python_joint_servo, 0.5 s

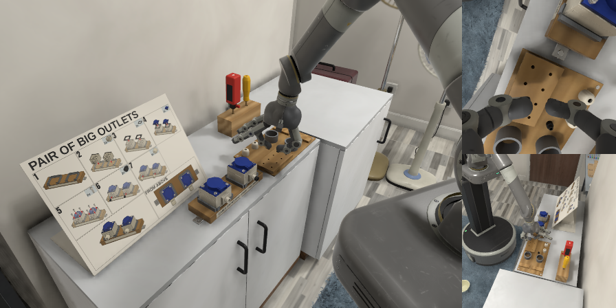R joints 15 57 12 87 -15 38 -66, 689 -29 64, 8 12 -99, 61 78 15, 14, tips 0 -20 158, 30 124 157, 0 18 160, -30 125 157. Torso joints 779. Base. Camera -88 411 674, 76 -29 -58, -36 -93 -1
arm.servo_j([0.256, 1.001, 0.216, 1.521, -0.254, 0.658, -1.147])
arm.gripper.move(0.014)
arm.move_thumb(0.000, -0.020, 0.158)
arm.move_index(0.030, 0.124, 0.157)
arm.move_middle(0.000, 0.018, 0.160)
arm.move_ring(-0.030, 0.125, 0.157)
torso.move(0.779)
base.move(0.000, 0.000, 0.000)

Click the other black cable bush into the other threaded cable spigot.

arm.servo_j([0.078, 1.255, 0.008, 0.966, -0.299, 1.071, -0.898])
arm.move_index(0.030, 0.125, 0.157)
arm.move_middle(0.000, 0.018, 0.161)
arm.move_ring(-0.030, 0.125, 0.156)
